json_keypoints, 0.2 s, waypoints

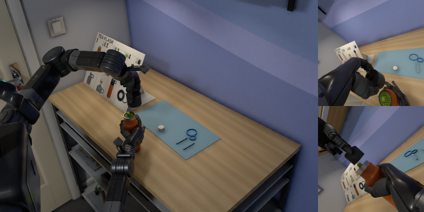R 414 334 115, -19 98 3, 98 19 12, 25, tips 25 39 122, 20 100 125, 3 59 122, -15 65 123, -31 111 98. L 461 337 240, 1 2 -100, -51 -86 -2, 49, tips 15 -15 124, 24 -79 125, 6 -80 125, -10 -42 56, -22 -42 51. Base. Camera 277 -698 900, 22 79 -57, 95 -31 -6
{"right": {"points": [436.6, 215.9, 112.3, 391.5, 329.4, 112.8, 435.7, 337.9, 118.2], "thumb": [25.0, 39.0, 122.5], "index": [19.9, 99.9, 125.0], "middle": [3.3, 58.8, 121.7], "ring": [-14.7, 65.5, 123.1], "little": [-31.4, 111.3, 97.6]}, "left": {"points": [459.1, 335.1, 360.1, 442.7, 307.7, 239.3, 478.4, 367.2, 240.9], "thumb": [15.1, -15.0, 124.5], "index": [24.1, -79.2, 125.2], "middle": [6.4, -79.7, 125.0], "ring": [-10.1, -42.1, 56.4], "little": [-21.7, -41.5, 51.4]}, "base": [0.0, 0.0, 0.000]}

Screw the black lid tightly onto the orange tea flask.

{"right": {"points": [436.7, 216.2, 111.7, 398.8, 331.1, 113.4, 428.4, 336.8, 117.0], "thumb": [22.5, 68.8, 109.3], "index": [21.3, 96.6, 126.0], "middle": [4.1, 50.3, 119.0], "ring": [-13.2, 57.2, 121.3], "little": [-31.4, 111.5, 97.6]}, "left": {"points": [431.5, 301.1, 371.8, 418.9, 278.6, 251.5, 444.8, 326.8, 252.2], "thumb": [19.3, -56.9, 110.2], "index": [21.7, -56.7, 120.2], "middle": [5.8, -57.1, 118.0], "ring": [-10.5, -41.7, 56.8], "little": [-21.2, -41.1, 51.7]}, "base": [0.1, 0.1, 0.000]}
